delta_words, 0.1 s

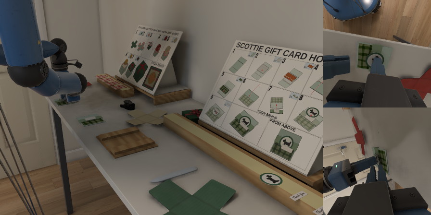R -417 406 1246, -45 47 76, 24 88 -41, 9. L -453 425 1309, 0 100 0, -51 0 86, 0. Base. Camera 452, 0 35 94, 100 1 0

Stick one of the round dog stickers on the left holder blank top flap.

R left 1 open 1 L right 3 down 6 near 7 B500500500
